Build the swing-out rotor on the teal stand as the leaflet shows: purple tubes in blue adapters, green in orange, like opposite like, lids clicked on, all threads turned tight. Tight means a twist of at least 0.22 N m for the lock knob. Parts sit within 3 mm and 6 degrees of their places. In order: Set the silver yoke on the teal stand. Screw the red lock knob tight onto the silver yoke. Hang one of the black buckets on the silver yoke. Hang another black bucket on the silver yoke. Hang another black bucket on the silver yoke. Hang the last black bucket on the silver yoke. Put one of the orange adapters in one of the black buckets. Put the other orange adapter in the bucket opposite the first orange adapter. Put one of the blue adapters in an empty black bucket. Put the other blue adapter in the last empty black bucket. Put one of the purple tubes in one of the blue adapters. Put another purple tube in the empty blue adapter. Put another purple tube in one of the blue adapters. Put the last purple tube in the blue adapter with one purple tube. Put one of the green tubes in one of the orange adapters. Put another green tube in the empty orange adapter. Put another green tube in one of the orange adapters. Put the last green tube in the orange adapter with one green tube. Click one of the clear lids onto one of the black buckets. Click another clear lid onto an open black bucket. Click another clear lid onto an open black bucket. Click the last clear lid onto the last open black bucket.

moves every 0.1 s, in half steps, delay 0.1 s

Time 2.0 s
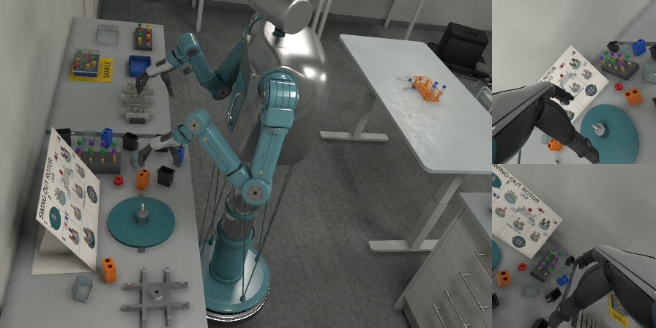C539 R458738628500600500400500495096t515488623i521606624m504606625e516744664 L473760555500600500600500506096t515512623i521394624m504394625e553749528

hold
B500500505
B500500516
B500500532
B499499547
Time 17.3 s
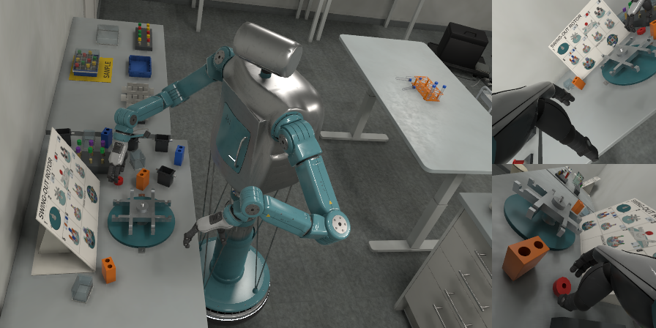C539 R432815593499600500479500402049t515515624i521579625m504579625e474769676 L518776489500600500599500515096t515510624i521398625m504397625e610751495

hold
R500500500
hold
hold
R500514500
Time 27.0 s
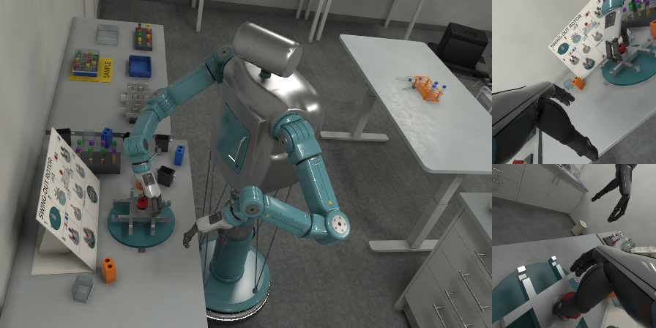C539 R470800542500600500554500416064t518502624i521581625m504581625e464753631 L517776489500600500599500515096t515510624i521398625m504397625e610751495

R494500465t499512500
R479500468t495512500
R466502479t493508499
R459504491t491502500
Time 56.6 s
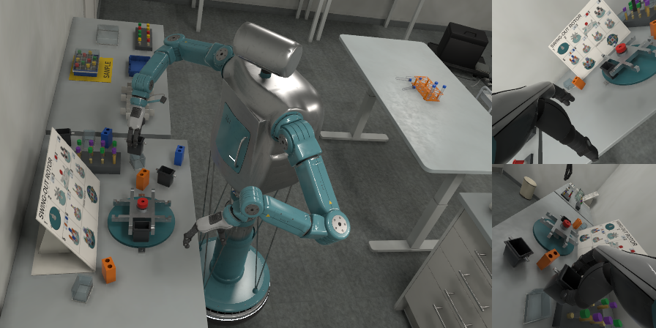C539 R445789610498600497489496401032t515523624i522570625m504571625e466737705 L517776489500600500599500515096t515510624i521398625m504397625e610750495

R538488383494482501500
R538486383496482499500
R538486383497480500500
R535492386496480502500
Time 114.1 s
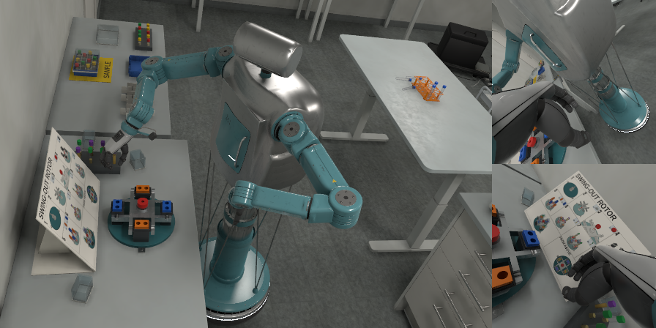C539 R431791584500600500424500435022t515530623i521566625m504568625e453741670 L539776523500600500512500401053t515487624i521419625m504419625e607716483

R469496622500448497500e529450623
R472500602498458499500m500502501
R479506573498470499500
R488512541500484500500t500498500
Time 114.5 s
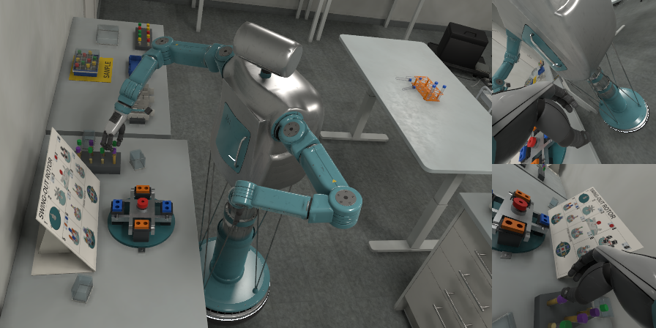C539 R425790607500600499450499413026t515527625i521568626m504568625e458732695 L539776523500600500512500401053t515487624i521419625m504419625e607716483

R495510516500494500500
R498506503
hold
R500502500
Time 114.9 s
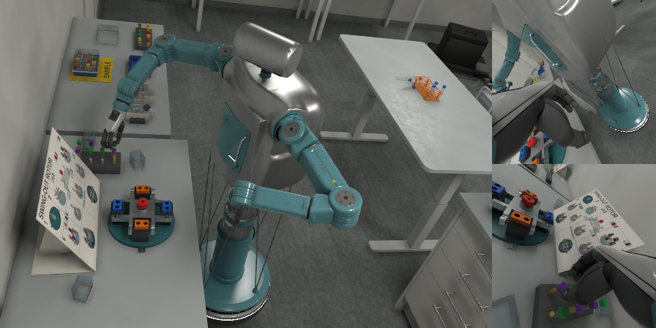C539 R424792610500600499454500411027t515526625i521568626m504568625e460731699 L539776523500600500512500401053t515487624i521419625m504419625e607716483

hold
hold
R500514500
R501526498t500504500i500496500m500497500
R502534497503500500500t500506500i500494500m500495500
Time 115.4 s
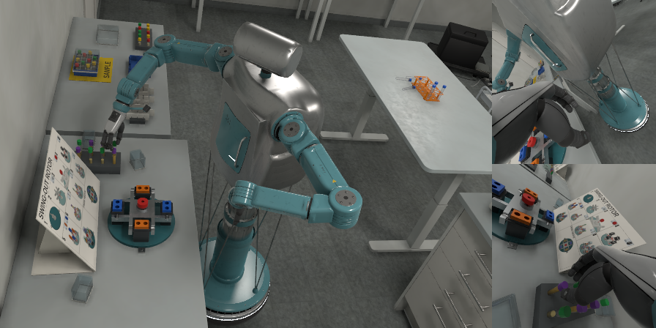C539 R424794610500600499454500411027t515526625i521568626m504568625e460731699 L539776523500600500512500401053t515487624i521419625m504419625e607716483

R501532498t500506500i500494500m500495500
R500520500t500505500i500494500m500495500
Rt500505500i500494500m500495500
Rt500505500i500495500m500495500
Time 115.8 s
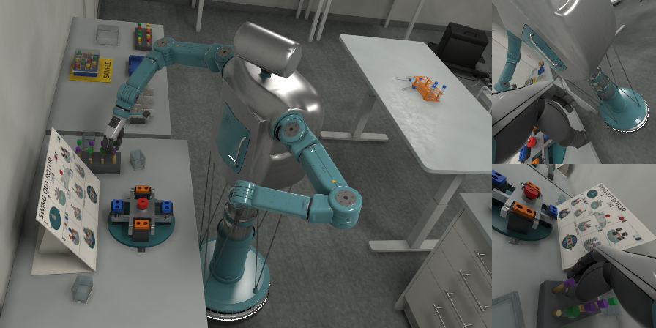C539 R424799610500600501454501411014t515532625i521561626m504562625e460734697 L539776523500600500512500401053t515487624i521419625m504419625e607716483

Rt500501499i500498499m500500499
Rt500506498i500495498m500500499
Rt501511496i499492497m500499499
Rt502515495i499490497m500497499
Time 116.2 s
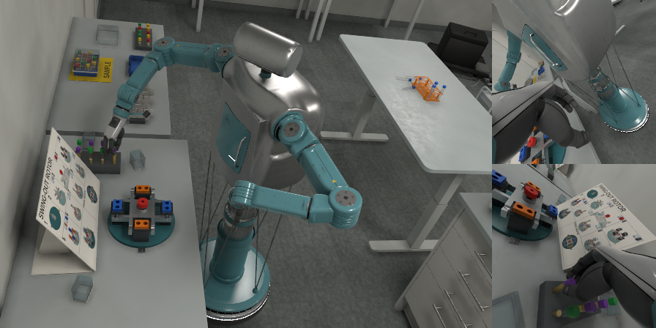C539 R425799610500600501454501411011t515534624i521559626m504560625e460734697 L539776523500600500512500401053t515487624i521419625m504419625e607716483

hold
Ri499489496m500496499
R500486500t503514496
R500458500
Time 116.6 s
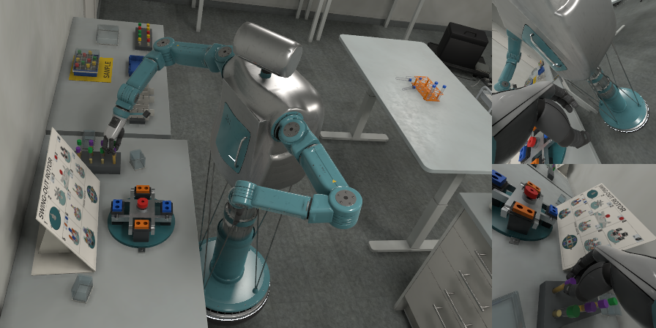C539 R425799610500600501454501411009t515535624i521559626m504559625e460734697 L539776523500600500512500401053t515487624i521419625m504419625e607716483

R501424498t503515495
R501392498
R514382488
R533392467e486464489
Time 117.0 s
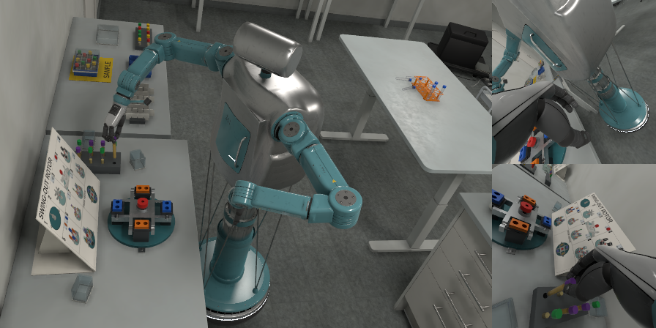C539 R425781610500600500454500411008t515535624i521558626m504559625e460729699 L539776523500600500512500401053t515487624i521419625m504419625e607716483

R556422444499498502500e478474470
R577458423e472496448
R590488410e468516427
R593504405497500500500e469524416
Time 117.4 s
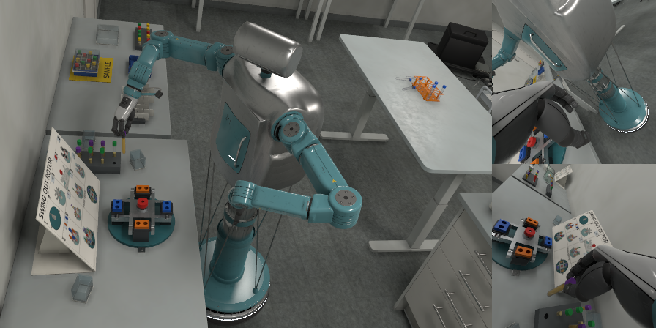C539 R438768597499600500455500411008t515535624i521559626m504559625e455724693 L539776523500600500512500401053t515487624i521419625m504419625e607716483

R595512407e473526404
R595514407497500500500e479528393
R595514407e488528382
R597514408497500500500e497528379
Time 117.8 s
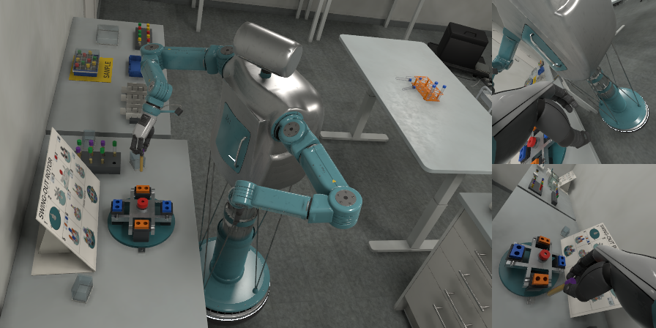C539 R458770577499600498455498411008t515535624i521559626m504559625e450729673 L539776523500600500512500401053t515487624i521419625m504419625e607716483

R594514408e509526378
R591514411497500500500e519524378
R579514424e524518397
R557518446
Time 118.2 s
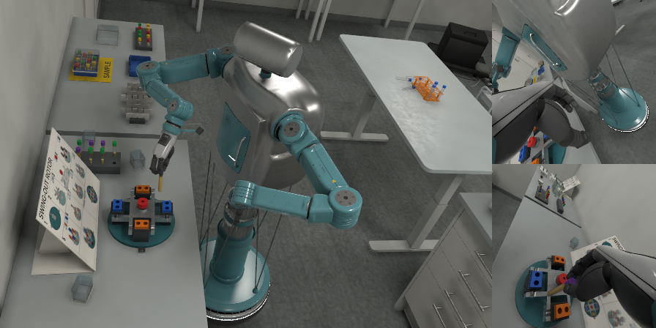C539 R477773558499600497455497411008t515535624i521559626m504559625e451735647 L539776523500600500512500401053t515487624i521419625m504419625e607716483

R532514469497500500500t503514495m500496498
R511512489
R501506498
hold
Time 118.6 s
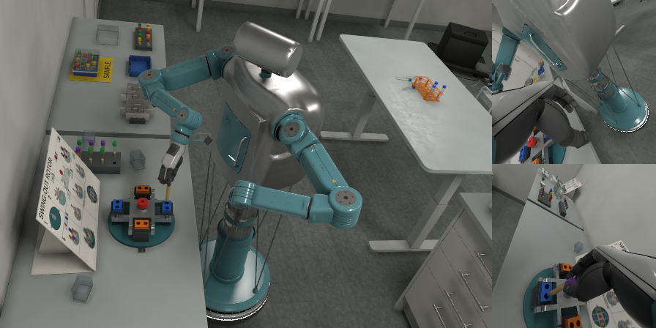C539 R483776552499600496454496411008t515535624i521559626m504558624e454737637 L539776523500600500512500401053t515487624i521419625m504419625e607716483

hold
R500500500
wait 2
R500504500502500501500
R500512500503500500500
R500526500
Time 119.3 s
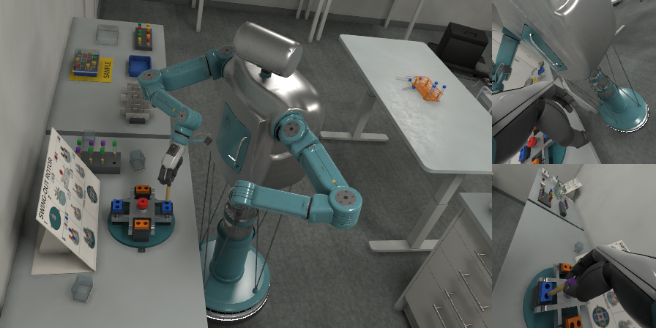C539 R483776552498600496454496411008t515535624i521559626m504558624e454738637 L539776523500600500512500401053t515487624i521419625m504419625e607716483

R500542500
R500558500
R500566500
R500564500e509528507
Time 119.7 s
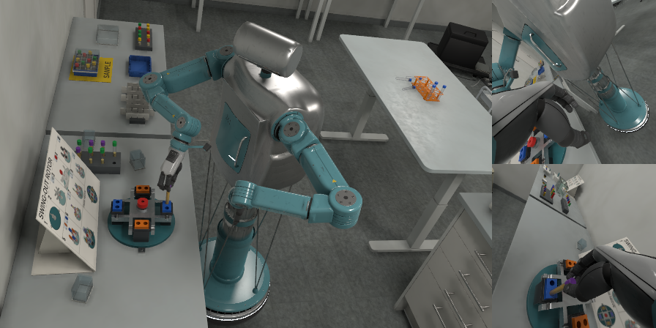C539 R483786552499600497454497411008t515535624i521559626m504558624e457744639 L539776523500600500512500401053t515487624i521419625m504419625e607716483

R500554500e508520506
R500532500
hold
hold
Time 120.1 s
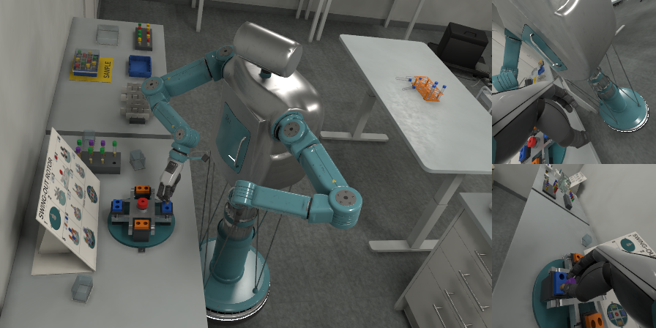C539 R483795552499600497454497411008t515535624i521559626m504558624e458747639 L539776523500600500512500401053t515487624i521419625m504419625e607716483

hold
R500500500t501507498i500494498m500498499
Rt500499500i500499500m500499500
R500502500i500501500m500501500
Rt500499500i500502500m500502500
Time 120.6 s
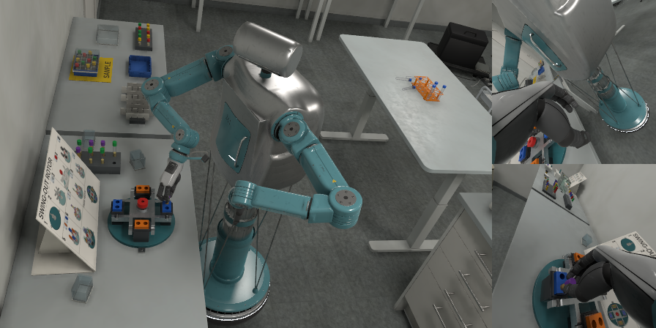C539 R483795552499600497454497411010t515533624i521559626m504558625e458747640 L539776523500600500512500401053t515487624i521419625m504419625e607716483

Rt500499500i500503500m500503500
R499496502t500498500i500503500m500503500
R498474503t500495500i500506500m500506500
R492450507t500498500i500502500m500503501
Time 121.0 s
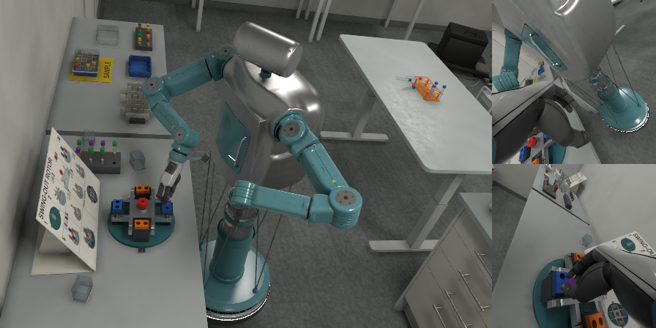C539 R483795552499600497454497411014t515532624i521562626m504561625e458747640 L539776523500600500512500401053t515487624i521419625m504419625e607716483

R469446527t501495500i500505500m500505501
R445454551
R422474574503500500500
R408492586t500498500e476468613
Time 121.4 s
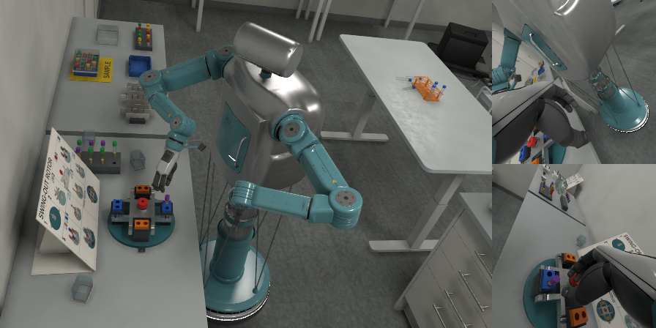C539 R477785558499600497454497411024t515528624i521567626m504566626e454741646 L539776522500600500512500401053t515487624i521419625m504419625e607716483

R403502589e485466620
R403504589
R405504591501500498500
R403508592
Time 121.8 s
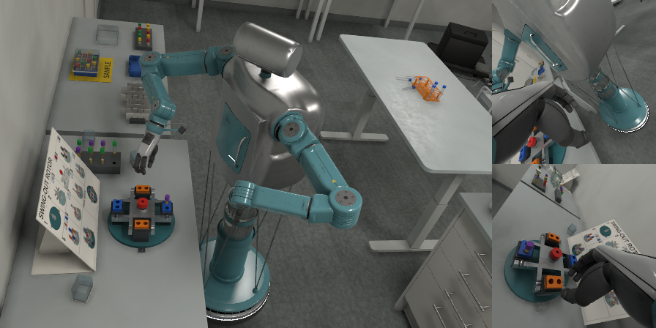C539 R457785576499600498455498411027t515526624i521568626m504567626e451735670 L539776523500600500512500401053t515487624i521419625m504419625e607716483

R403510589503500500500
R403510589
R403510589e523470566
R405512591
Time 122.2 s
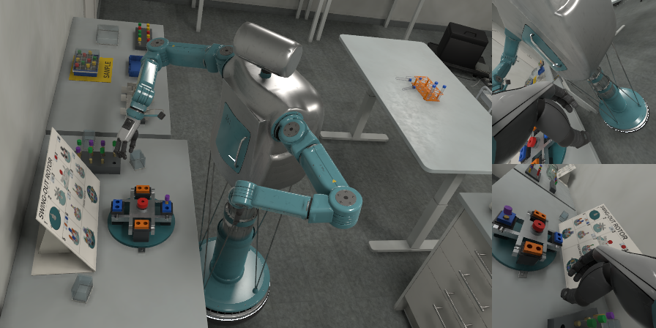C539 R437786595499600499455499411027t515526624i521568626m504567626e455730690 L539776523500600500512500401053t515487624i521419625m504419625e607716483

R406514589
R411514583503500500500
R431516563
R455516541
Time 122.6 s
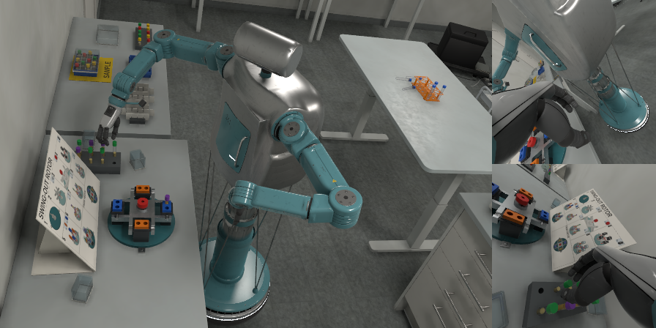C539 R416789616500600500454500411027t515526624i521568626m504567626e459726700 L539776523500600500512500401053t515487624i521419625m504419625e607716483

R478514521
R492510507
R500506500
hold
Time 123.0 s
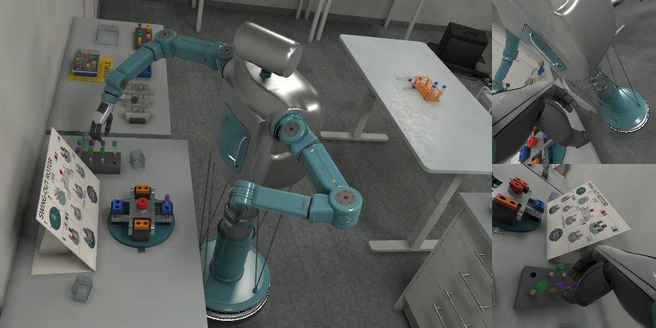C539 R411792620500600500455500411027t515526624i521568626m504567626e460726700 L539776523500600500512500401053t515487624i521419625m504419625e607716483

hold
hold
R504508498
R505518496498500499500
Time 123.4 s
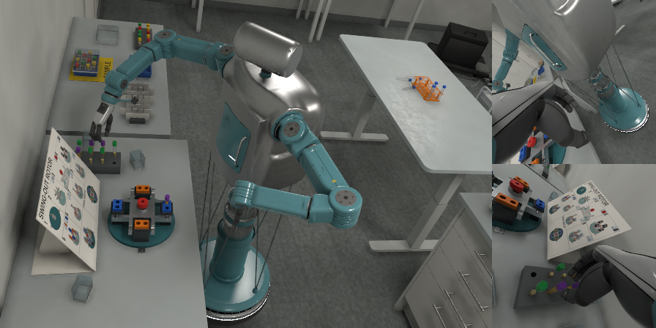C539 R412792620499600500454500411027t515526624i521568626m504567626e460726700 L539776523500600500512500401053t515487624i521419625m504419625e607716483

R505522496
R501522498t500503500i500496500m500496500
R500524500t500505500i500493500m500494500
R500522500
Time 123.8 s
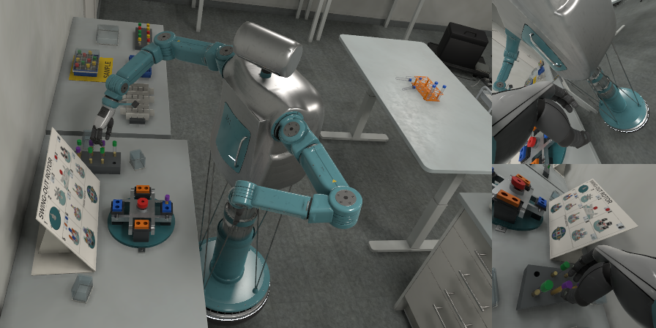C539 R412797619500600500455500411024t515527624i521566626m504566626e460728699 L539776523500600500512500401053t515487624i521419625m504419625e607716483

R500514500t500504500i500493499m500494499
Rt500504500i500494499m500494499
Rt500504500
Rt500504500
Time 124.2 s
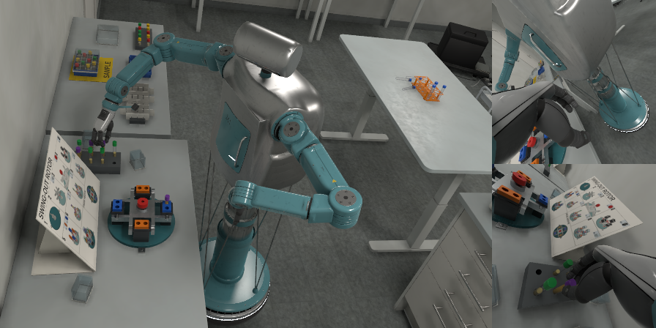C539 R412799619500600500455500411012t516532624i521558625m504558625e459729699 L539776523500600500512500401053t515487624i521419625m504419625e607716483

Rt500505498i500498499m501500499
Rt501510497i499494498m501498499
Rt501515495i499491497m501496498
Rt501513496m500495498
Rt500509497i500494498
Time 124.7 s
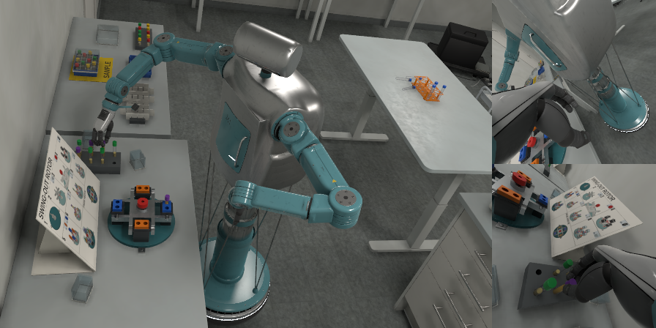C539 R412799619500600500455500411009t516534624i521557625m504559625e459729699 L539776523500600500512500401053t515487624i521419625m504419625e607716483

R500486500
R500462500
R500432500
R500404500e500462513
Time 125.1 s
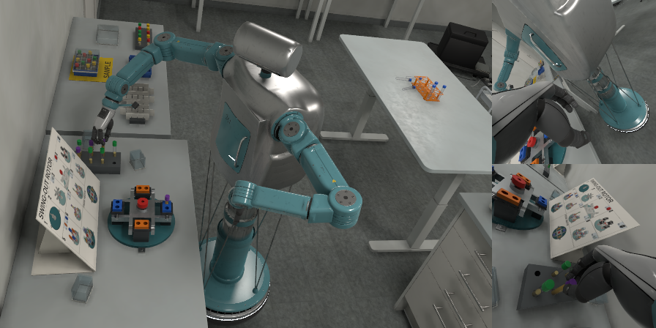C539 R412796619500600500455500411008t516534624i521556625m504558625e460728699 L539776523500600500512500401053t515487624i521419625m504419625e607716483

R503388492e497456508
R509388479t501510497
R518408451t501509497
R528438421500500500500
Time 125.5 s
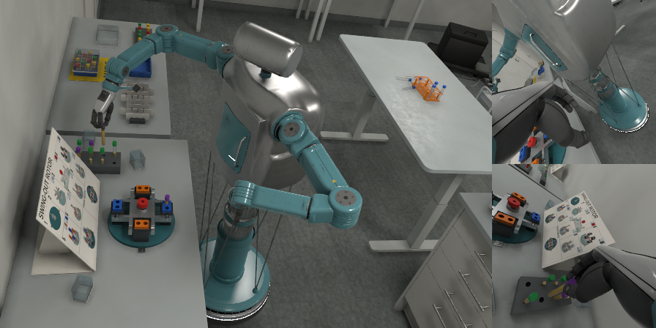C539 R413774617500600500454500411008t515534624i521556625m504558625e459720701 L539776523500600500512500401053t515487624i521419625m504419625e607716483

R537470400
R543494389499500502500
R544508385496500502500
R544516385e472508412
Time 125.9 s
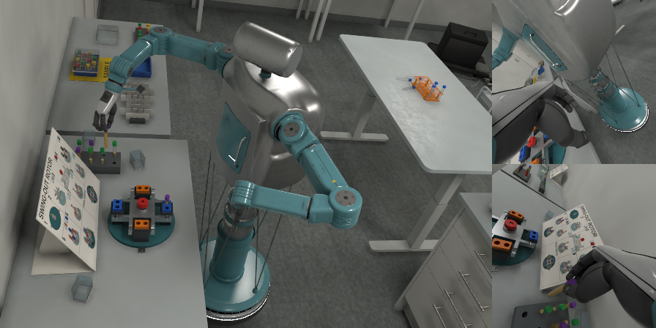C539 R422766595499600499454499411008t516534624i521556625m504558625e451720684 L539776523500600500512500401053t515487624i521419625m504419625e607716483

R542516386i499494498
R542514386497500500500t501511497i499493497m500495498
R545516386496500502500t501513496i499492497
R545516386m501494498
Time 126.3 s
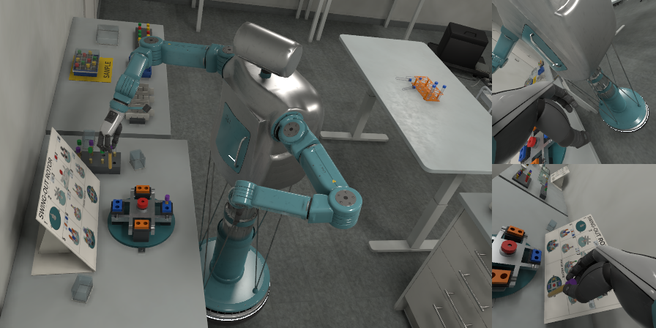C539 R429769574499600498454498411008t516534624i521556625m504558625e448722669 L539776523500600500512500401053t515487624i521419625m504419625e607716483

R544516387t501514496e506508394
R542514391
R535514409498500503500
R525518436
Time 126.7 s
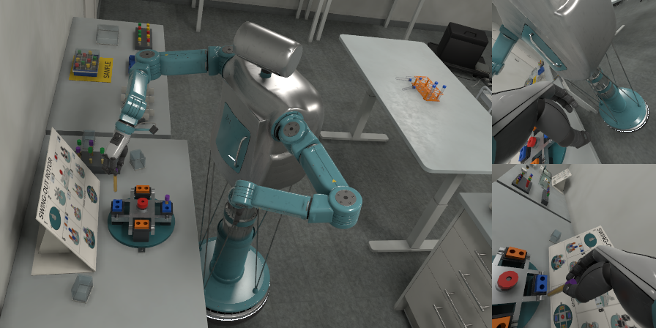C539 R438772550499600497454497411008t516535624i521556625m504558625e449724646 L539776523500600500512500401053t515487624i521419625m504419625e607716483

R511516466
R504510488
R501506498
hold
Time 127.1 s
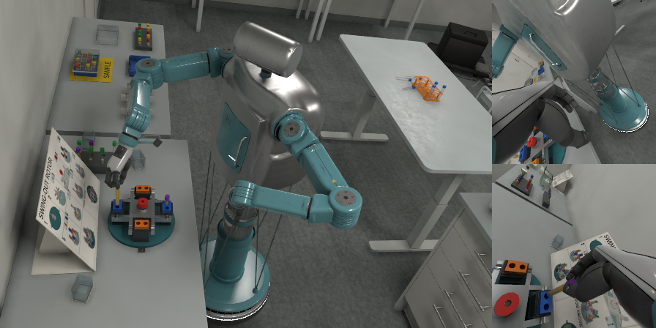C539 R442775541498600496454496411007t516535624i521556625m504558625e451726637 L539776523500600500512500401053t515487624i521419625m504419625e607716483

hold
hold
R498504499
R500512497503500500500
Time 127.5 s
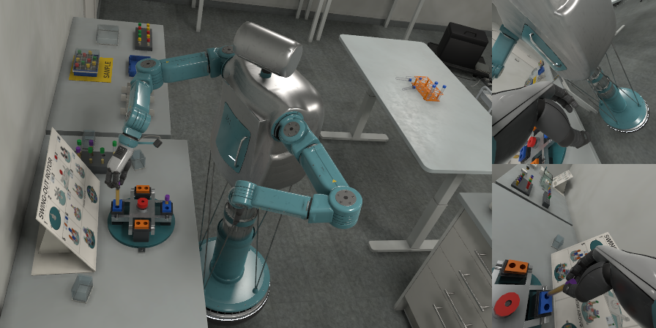C539 R442776541497600496454495411007t516535624i521556625m504558625e451727638 L539776523500600500512500401053t515487624i521419625m504419625e607716483

R500528497
R498542499503500500500
R499558502
R500566500e508528496
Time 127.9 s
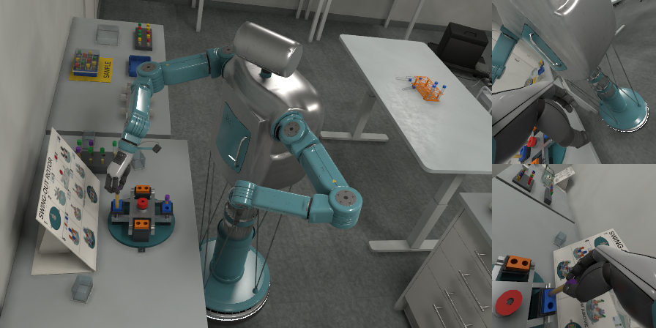C539 R442783540498600498454497411007t516535624i521556625m504558625e452729636 L539776523500600500512500401053t515487624i521419625m504419625e607716483

R501564498
R500552500
R502532501
hold
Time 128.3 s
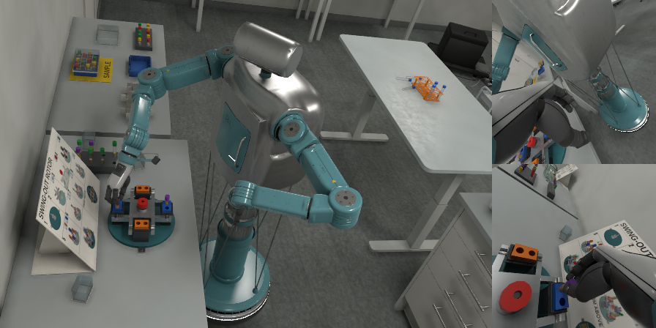C539 R442795540498600498454497411007t516535624i521556625m504558625e454736635 L539776523500600500512500401053t515487624i521419625m504419625e607716483

hold
hold
Rt501507498i500496499m500496499
R500502500t500499500i500499500m500499500
Ri500501500m500501500
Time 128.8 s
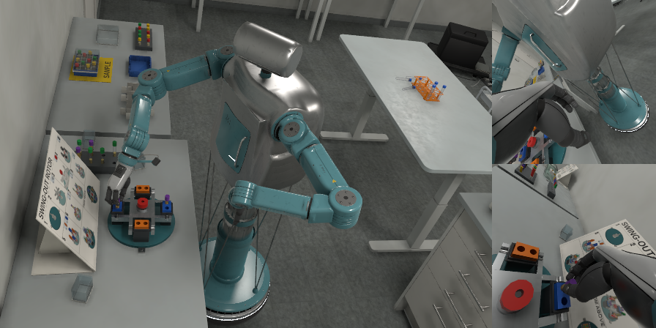C539 R442795540498600498454497411008t516535624i521556625m504558625e454736635 L539776523500600500512500401053t515487624i521419625m504419625e607716483

Rt500499500i500502500m500502500
Rt500499500i500503500m500503500
R499496502t500498500i500503500m500503500
R499474502500502500500t500494500i500507500m500507499
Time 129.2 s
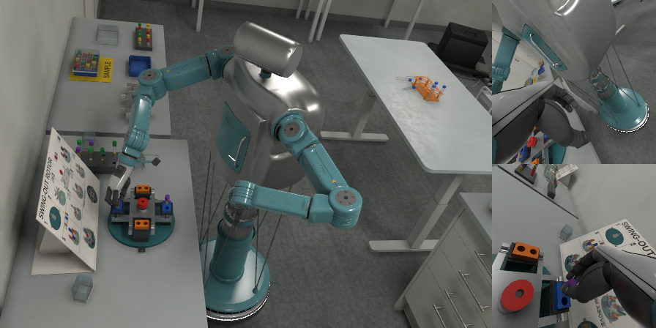C539 R442796540498600498454497411013t516532624i521559625m504561626e454736635 L539776523500600500512500401053t515487624i521419625m504419625e607716483

R494450508500506500500t500498500i500503500m500502500
R481442531500520500500t500495500i500507500m500505500
R468444558500538500500
R455456584501554498500e479476557
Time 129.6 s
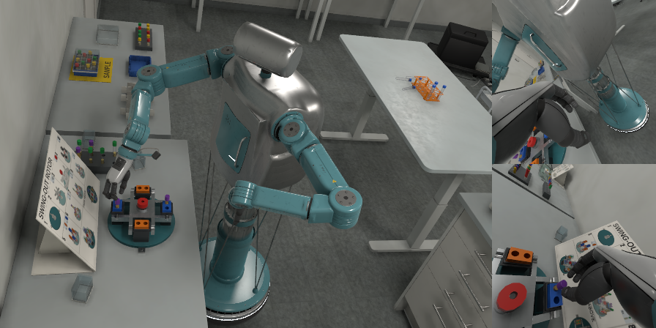C539 R439786545497600498445497416022t515528624i521565625m504566626e451732641 L539776522500600500512500401053t515487624i521419625m504419625e607716483

R448464596501564498500e482478559
R445472604501568498500e488484559
R444476606501570498500e491490554
R444486606501570498500e495494549
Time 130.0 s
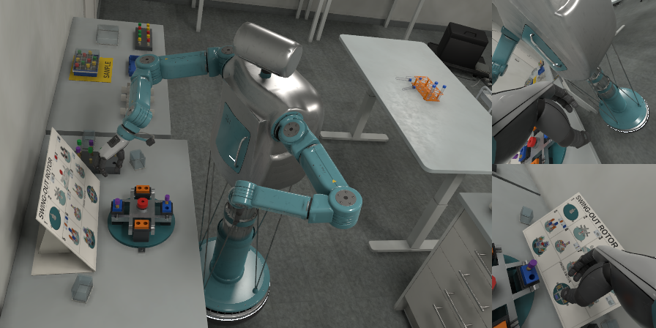C539 R430779562498600499417497444027t515526624i521568625m504568625e449729651 L539776523500600500512500401053t515487624i521419625m504419625e607716483

R442496604501568498500e497498546
R442508604501568498500e501504541
R444520606501570498500e502510537
R444530606501570498500e504512534
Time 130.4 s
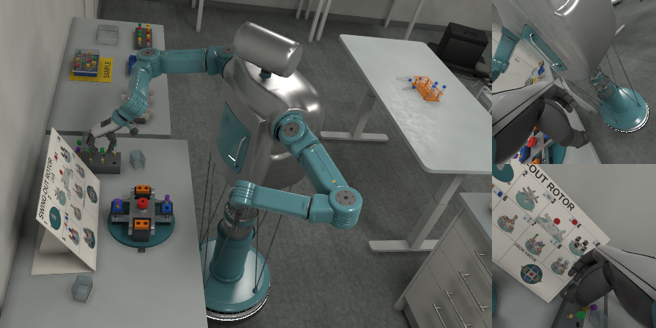C539 R417778587499600499400499496027t515526624i521568625m504568625e448729663 L539776523500600500512500401053t515487624i521419625m504419625e607716483

R444538606501568498500e505516529
R446540602500566500500e506516525
R450542598502562501500e507518521
R461536573502548501500e505514509
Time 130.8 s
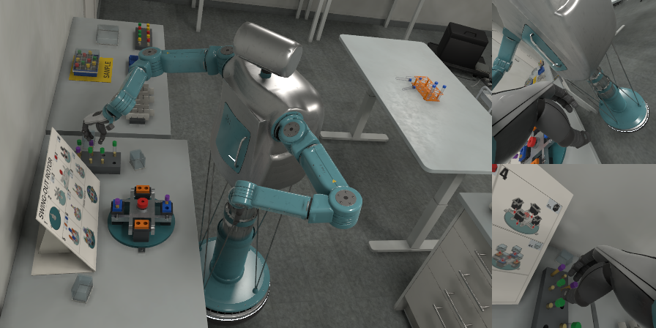C539 R407785606500600499408500539027t515526624i521568625m504568625e449731668 L539776523500600500512500401053t515487624i521419625m504419625e607716483

R475530546500530500500
R490520520500514500500
R498512506
hold
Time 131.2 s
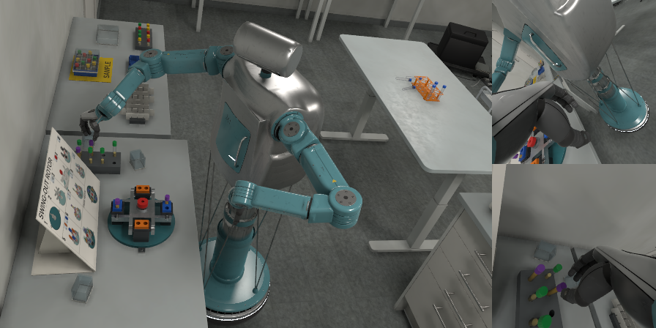C539 R401792618500600500421500561027t515526624i521568625m504568625e450734669 L539776523500600500512500401053t515487624i521419625m504419625e607716483

hold
hold
R498514499
R498528499t500503500i500498500m500497500
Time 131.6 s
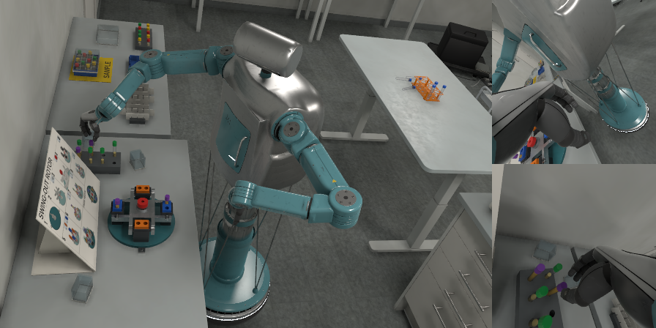C539 R401792618499600500420500560027t515526624i521568625m504568625e450735669 L539776523500600500512500401053t515487624i521419625m504419625e607716483

R498536499501500498500t500505500i500496500m500495500
R498532499t500505500m500495500
R500520497t500505500i500496500m500494500
Ri500496500m500494500
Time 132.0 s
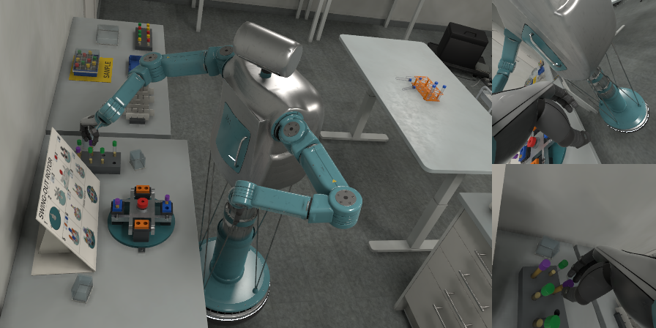C539 R401798617500600500420500560019t516530624i521565625m504564626e451737668 L539776523500600500512500401053t515487624i521419625m504419625e607716483

Rt500504500i500496500m500494500
Rt499504500i500496500
Rt499499500i500496500m500499499
Rt500502499i500499500m500498499
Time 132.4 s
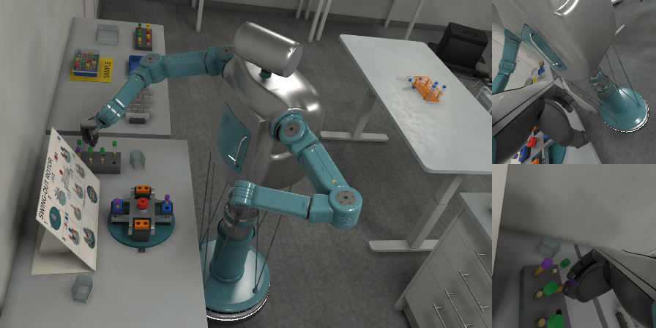C539 R401799617500600500420500560011t516533625i521560625m504558626e451737667 L539776523500600500512500401053t515487624i521419625m504419625e607716483

Rt501508497i499497498m500496498
Rt501515495i499494497m500494498
Rt501511497i500495498m500495498
R500486500
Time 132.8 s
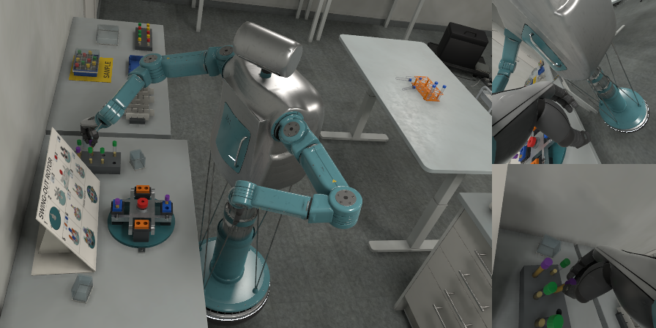C539 R401799617500600500420500560009t516534624i521559624m504558625e451737667 L539776523500600500512500401053t515487624i521419625m504419625e607716483

R500464500t500509498
R500434500
R500404500e489456511
R502388494500498500500e487448507
